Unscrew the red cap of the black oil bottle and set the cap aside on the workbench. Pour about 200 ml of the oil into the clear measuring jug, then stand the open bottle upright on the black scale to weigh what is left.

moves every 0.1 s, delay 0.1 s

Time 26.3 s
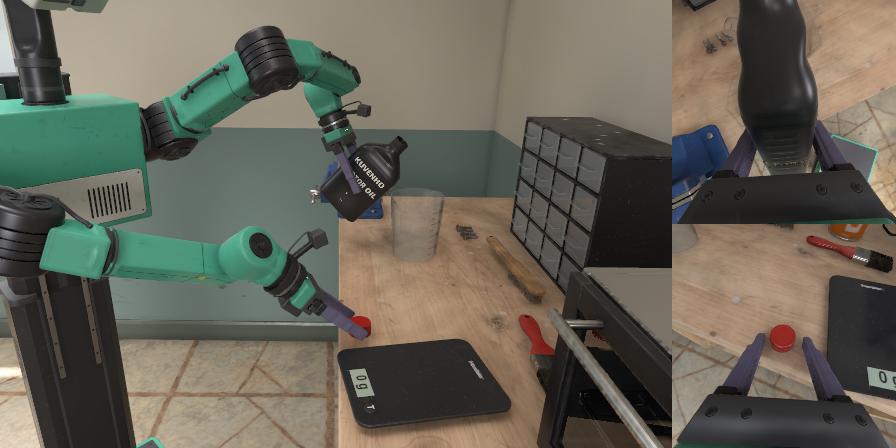C521 R513615437571567522529500404055e404556393 L520583532540590484463500407057e473509476

R476474489
R476473485
R475473481
R474472478
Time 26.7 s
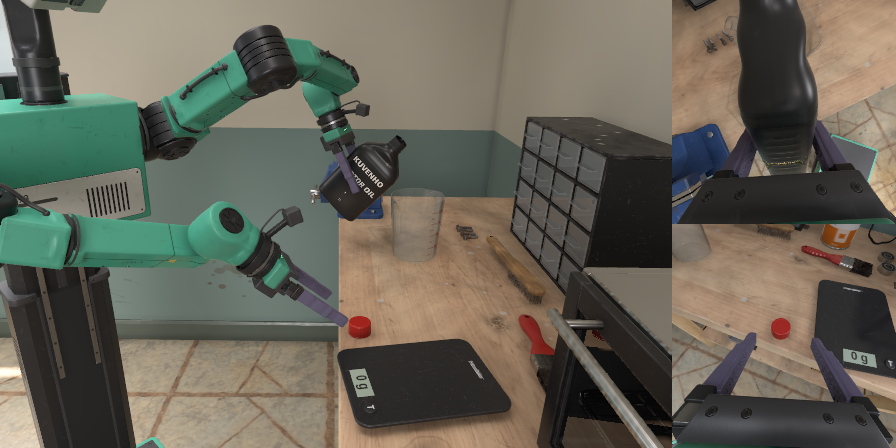C521 R504604432571567521529500404080e398549382 L520583532540590484463500407057e473509476

R475474479
R479477482
R485484487
R490490493
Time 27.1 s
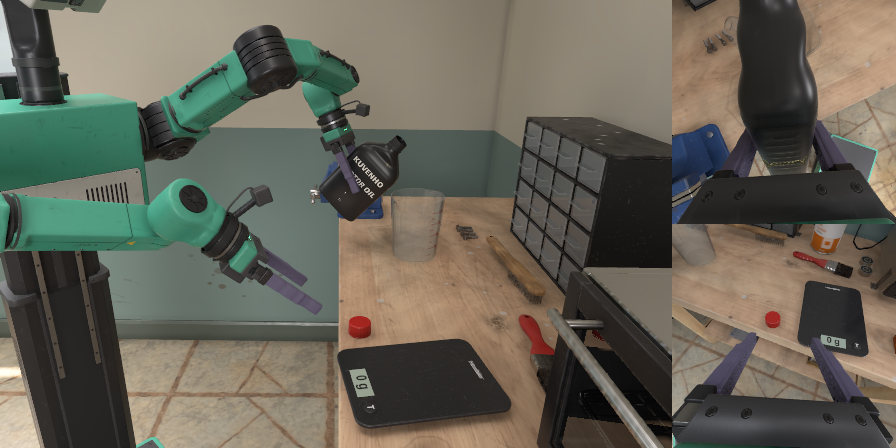C521 R494593423572566521529500404080e388540372 L520583532541590484463500407057e473509476

R494495497
hold
hold
hold
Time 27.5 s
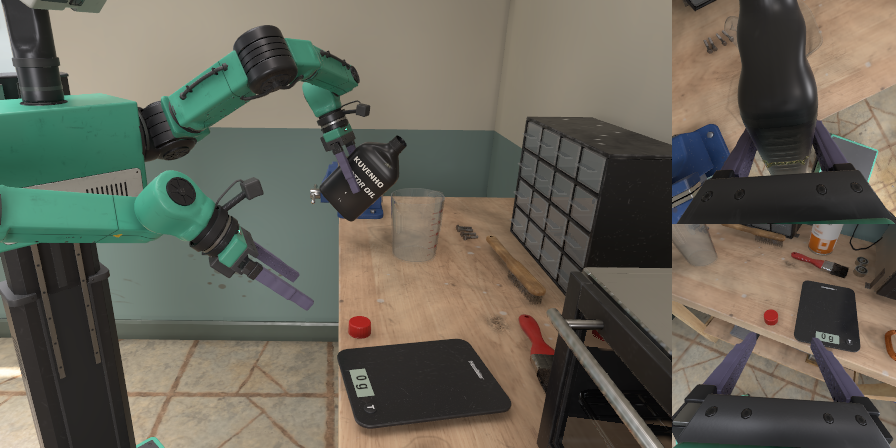C521 R492591422571567522529500404080e385538371 L520583532540590484463500407057e473509476

hold
hold
R499498499
hold
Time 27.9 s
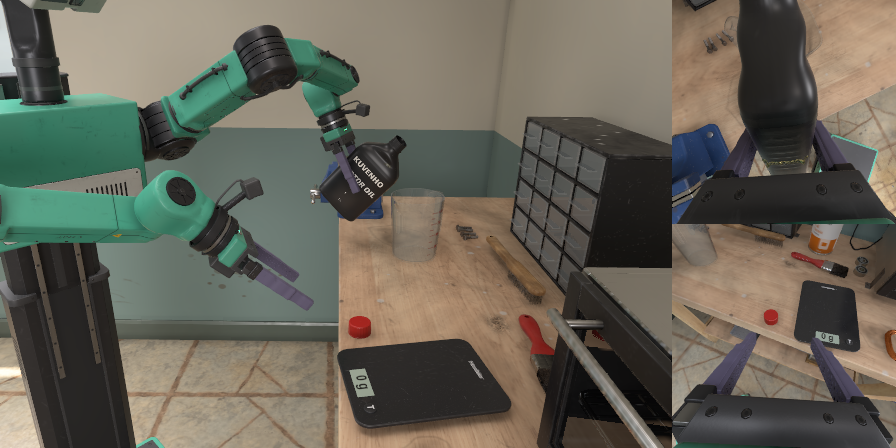C521 R492591422571567522529500404080e385538371 L520583532541590484463500407057e473509476

R498499499
hold
hold
L495496501501500503500
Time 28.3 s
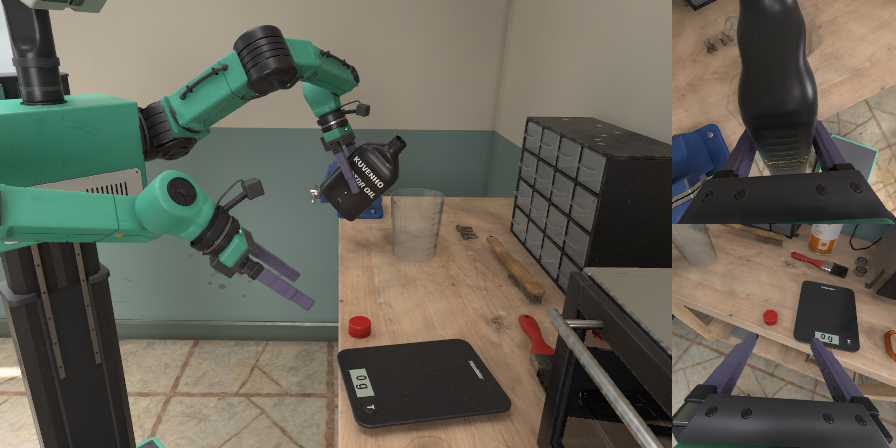C521 R492591421571567522529500404080e385538371 L520583532541590484463500407057e473509476

L493496502503500507500
L492495502505500510500
L491493502505500513500
L490492502505500514500
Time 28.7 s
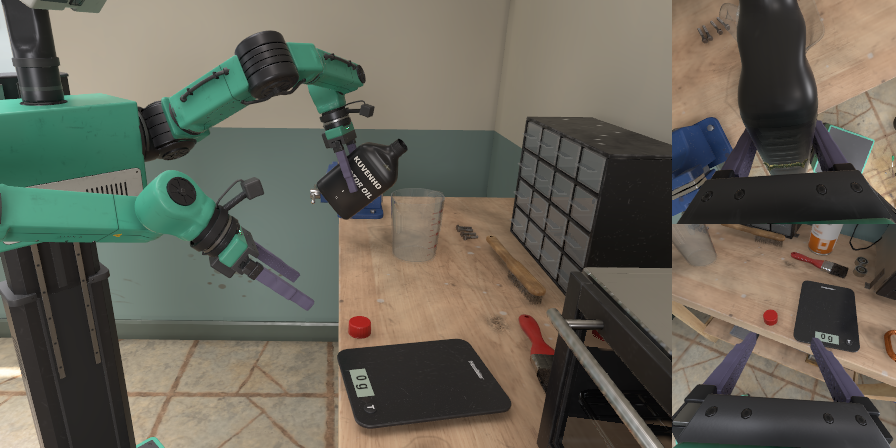C521 R492591421571567522529500404080e385538371 L518583533531594488463500407057e474512474

L489492503506500514500
L490492503506500514500
L492492503506500513500
L494494502505500511500e504508501
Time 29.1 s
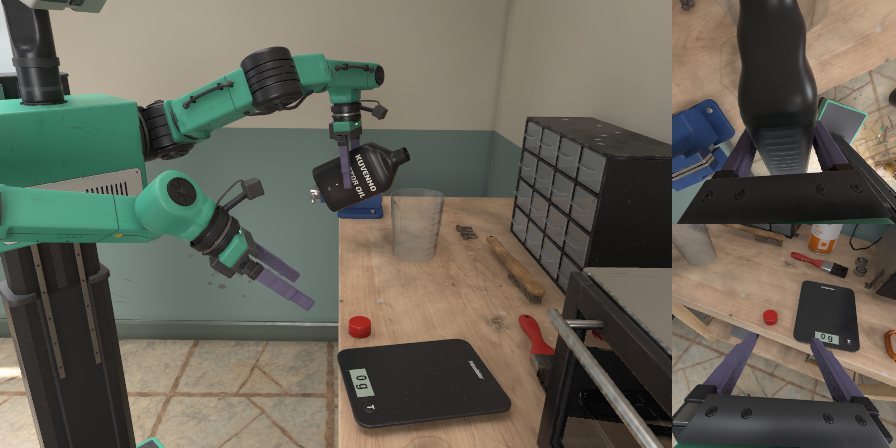C521 R492591421571567522529500404080e385538371 L515581534508600496463500407057e476518472

L495495501504500509500e503506502
L495495501503500507500e503506502
L495495501502500506500e503506502
L495496500501500505500e503504503
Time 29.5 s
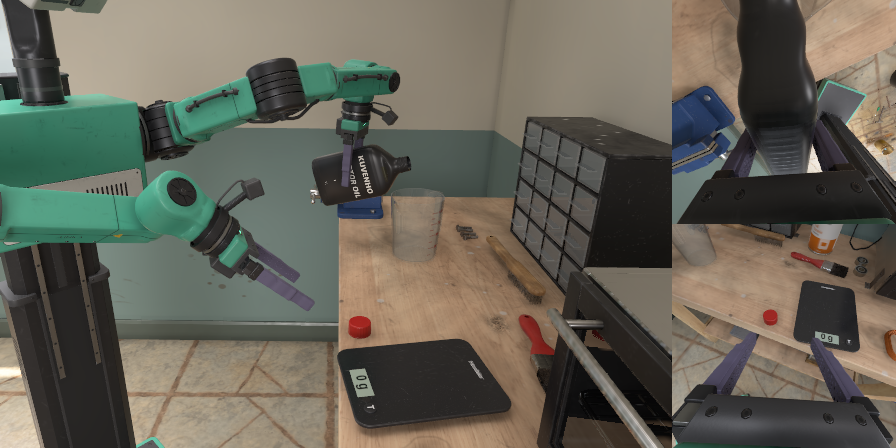C521 R492591421571567522529500404080e385538371 L513580535492600503463500407057e477521472

L497496500501500503500e502503502
Le500501500
hold
hold
